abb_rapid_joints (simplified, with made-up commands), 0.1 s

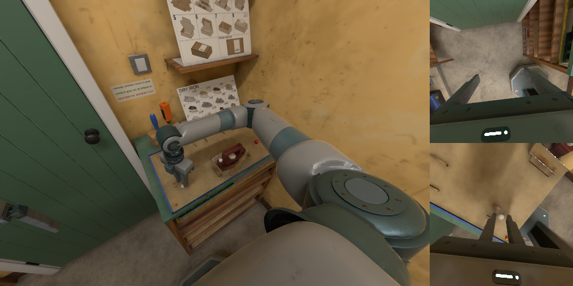R joints 74 34 -86 123 76 -93 -25, 477 -114 56, 0 0 -100, -92 -40 0, 29. L joints 75 63 -71 122 87 -98 57, 496 346 142, 0 0 -100, 0 -100 0, 128. Torso joints 733. Base. Head -34 44. Camera 123 -45 622, 59 -40 -70, -56 -83 0
T_ROB_R: MoveAbsJ [74.1,33.8,-86.3,122.8,75.7,-92.6,-25.1], v10, fine, tool0;
T_ROB_R: g_MoveTo 29.0;
T_ROB_L: MoveAbsJ [74.6,63.3,-71.4,122.1,86.7,-97.6,57.4], v10, fine, tool0;
T_ROB_L: g_MoveTo 128.0;
Set_torso [733.2];
Set_base [0.0,0.0,0.0];
Set_head [-34.2,44.3];

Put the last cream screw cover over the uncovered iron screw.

T_ROB_R: MoveAbsJ [72.6,33.7,-87.2,122.1,73.7,-91.7,-25.5], v100, fine, tool0;
Set_base [0.2,0.0,0.0];
